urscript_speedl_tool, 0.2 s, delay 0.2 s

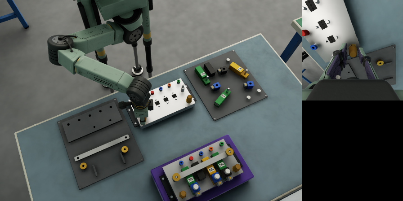R -60 1081 456, 0 100 0, 5 0 -100, 31. Base. Camera 1149, -2 90 44, 100 2 0

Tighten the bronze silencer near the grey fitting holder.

speedl(in_tool([0.000, 0.000, 0.000, 0.00, 0.01, -2.24]), a=5)
rq_move(188)
set_base([0.000, 0.000, 0.00])
